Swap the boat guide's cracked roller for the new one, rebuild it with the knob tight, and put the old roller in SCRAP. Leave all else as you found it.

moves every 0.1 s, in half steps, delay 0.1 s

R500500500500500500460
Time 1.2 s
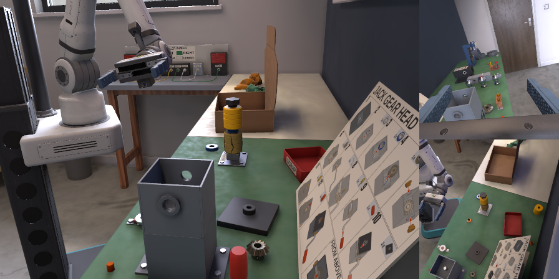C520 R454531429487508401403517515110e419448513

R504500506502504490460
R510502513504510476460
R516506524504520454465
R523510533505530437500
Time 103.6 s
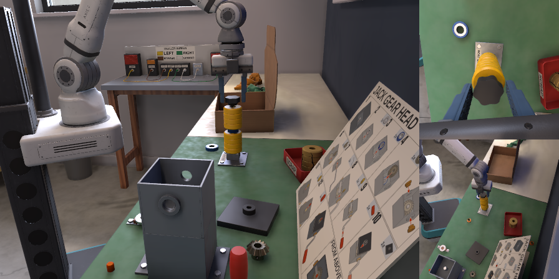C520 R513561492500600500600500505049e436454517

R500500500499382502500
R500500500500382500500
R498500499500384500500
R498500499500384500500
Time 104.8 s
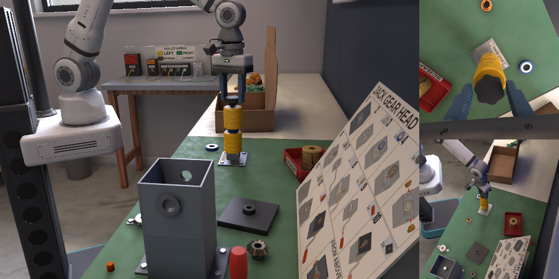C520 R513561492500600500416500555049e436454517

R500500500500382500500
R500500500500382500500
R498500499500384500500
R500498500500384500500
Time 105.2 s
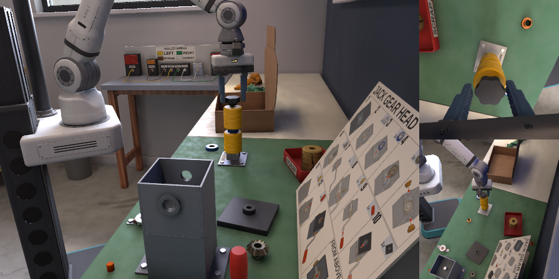C520 R513561492500600500403500475049e436454517

R500498500500390500500
R500500500500420500500
R500500500500454500460
R500500500500480500460
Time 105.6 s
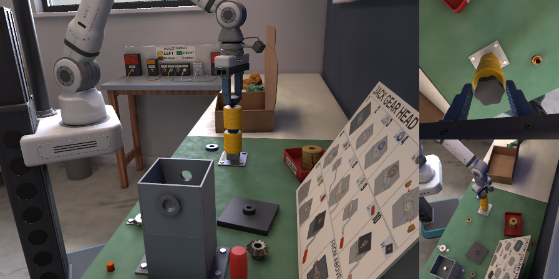C520 R513561492500600500445500416049e436454517

R500500500500492500460
R500500500500498500460
R500500500500500500490
R500500500500500500490
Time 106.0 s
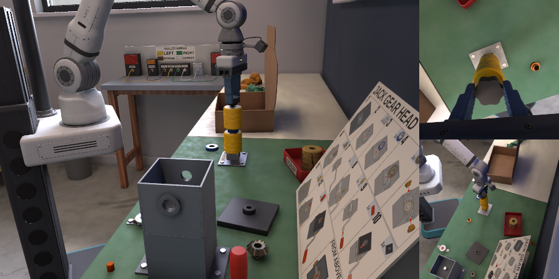C520 R513561492500600500454500411039e436454517

R500500500500500500490
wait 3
R500500500500546500500
R500500500500594500500
R500500500500616500500
R500500500500616500500
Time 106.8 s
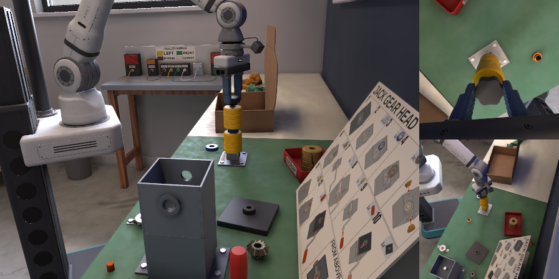C520 R513561492500600500428500430039e437454517

R500500500501616498500
R502500501501618498500
R502500501500618500500
R502500501501616498500
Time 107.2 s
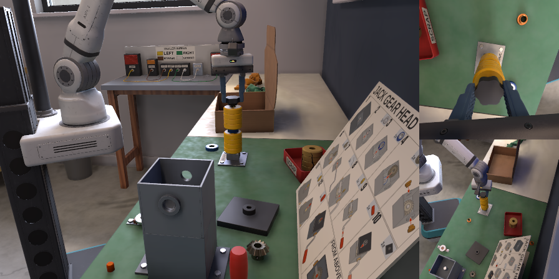C520 R512561492500600500400500506039e436454517

R502500501501616498500
R502500501500618500500
R504500502498618499500
R504500502499616497500
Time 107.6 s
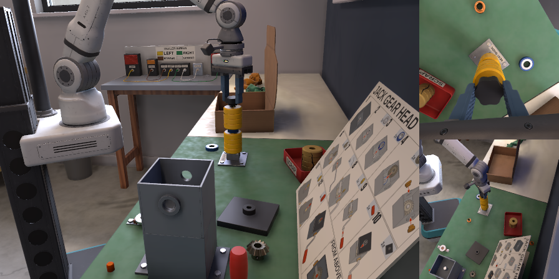C520 R512561492499600500438499578039e436454517

R504500500499616497500
R504500500499618497500
R504500500499618497500
R503502499499616497500
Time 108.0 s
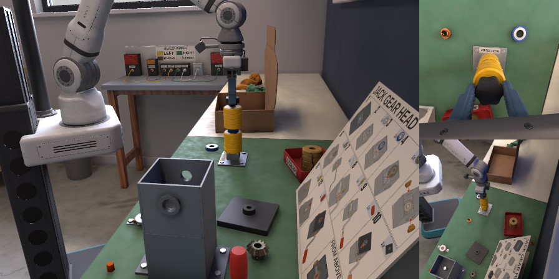C520 R512561492499600500516500599039e437454517

R503502499499616497500
R503502497498618499500
R503502497500618500500
R503502497500618500500
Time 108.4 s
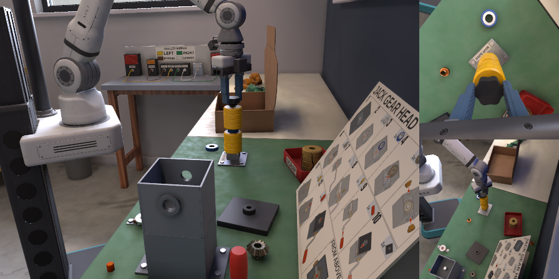C520 R512561493500600500584500554039e436454517

R503502497498616499500
R502502496498616499500
R502502496498618499500
R501502498500618500500
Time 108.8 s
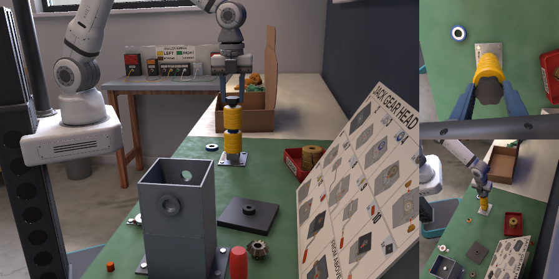C520 R512561493500600500597500475039e437454517

R501502498500616500500
R501502498498616499500
R501502498498618499500
R499502497501612498500
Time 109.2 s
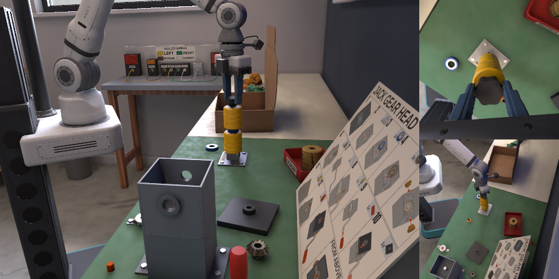C520 R513561492500600500546500411039e437454517

R499502497500582500500
R500502500500548500510
R500502500500520500500
hold
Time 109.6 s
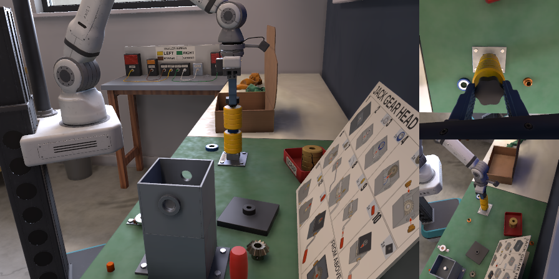C520 R513561492500600500488500401039e437454517

hold
R498498499498492499500
R498498499498454499500
R500500500500412500500
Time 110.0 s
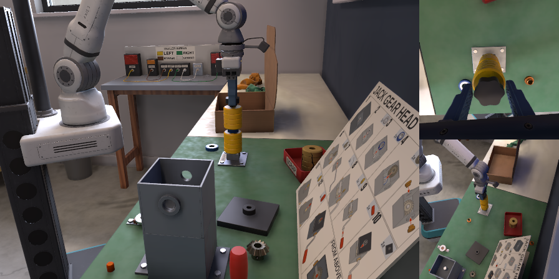C520 R513562492500600500487500401049e437454517

R500500500500388500500
R500500500500384500500
R500498500499382502500
R500500500499382502500
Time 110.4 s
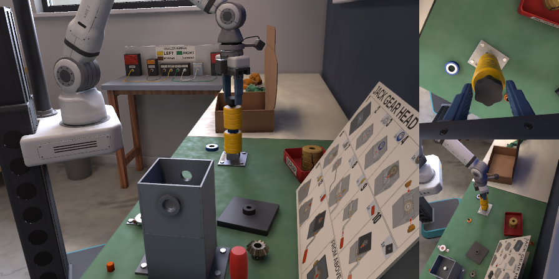C520 R512562492500600500554500416049e436454517

R500500500500382500500
R500500500500384500500
R500498500500384500500
R500500500499382502500
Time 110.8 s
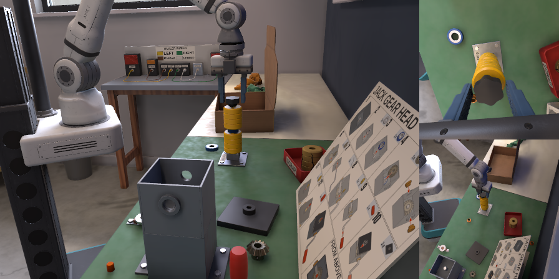C520 R512561492500600500599500484049e436454517

R500500500500382500500
R500500500500384500500
R500500500500384500500
R500498500499384502500
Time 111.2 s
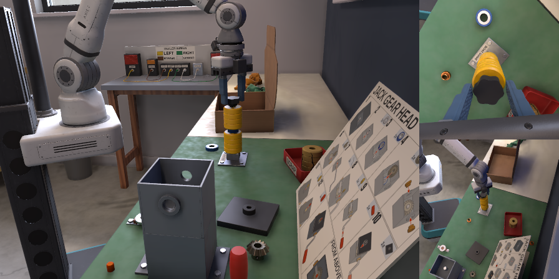C520 R513562492500600500578500563049e436454517

R500498500499382502500
R500500500500382500500
R500500500500382500500
R498500499500384500500
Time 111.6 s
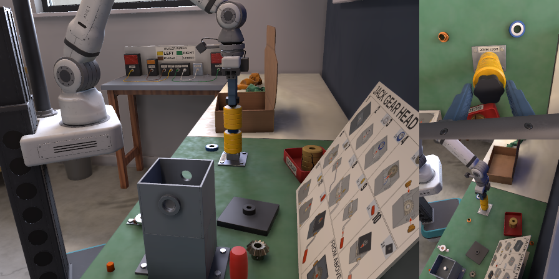C520 R513561492500600500505500600049e437454517

R500498500500384500500
R500500500500384500500
R500500500500382500500
R500500500498382499500
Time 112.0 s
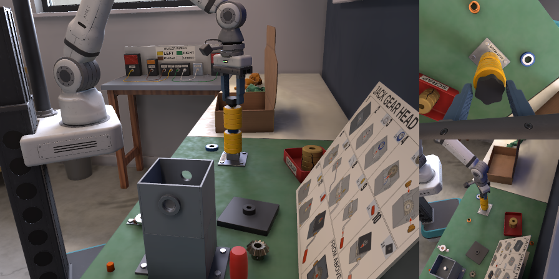C520 R513561492500600500430500571049e437454517

R500498500498384499500
R500498500500384500500
R500500500499382502500
R500500500499382502500
